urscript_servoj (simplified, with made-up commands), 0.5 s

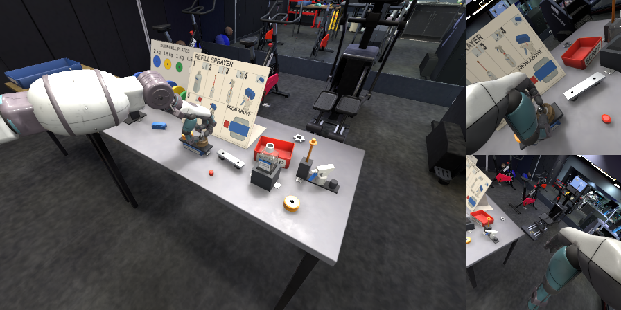R joints 80 105 -16 126 -79 80 -148, 479 -459 1271, 0 1 -100, 100 -1 0, 119, tips 21 -14 152, 30 130 154, 6 130 155. L joints 108 63 -85 102 75 -50 14, 778 292 913, 0 0 -100, -88 48 0, 13, tips 24 -35 133, 26 -82 136, 9 -54 93. Torso joints 413. Base. Head 15 42. Camera 225 21 1371, 72 19 -67, 26 -97 0
right: servoj([1.4018, 1.8318, -0.2841, 2.2011, -1.3809, 1.4015, -2.5866])
right: rq_move(0)
right: set_thumb([0.021, -0.014, 0.152])
right: set_index([0.030, 0.130, 0.154])
right: set_middle([0.006, 0.130, 0.155])
left: servoj([1.8816, 1.0938, -1.4826, 1.7864, 1.3121, -0.8702, 0.2517])
left: rq_move(228)
left: set_thumb([0.024, -0.035, 0.133])
left: set_index([0.026, -0.082, 0.136])
left: set_middle([0.009, -0.054, 0.093])
set_torso([0.413])
set_base([0.000, 0.000, 0.0000])
set_head([0.2605, 0.7317])

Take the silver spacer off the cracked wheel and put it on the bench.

right: servoj([1.4009, 1.8312, -0.2830, 2.2009, -1.3813, 1.4021, -2.5863])
left: servoj([1.8813, 1.0933, -1.4829, 1.7855, 1.3121, -0.8706, 0.2512])
left: rq_move(244)
left: set_thumb([0.024, -0.040, 0.133])
left: set_index([0.027, -0.077, 0.136])
set_head([0.2615, 0.7316])
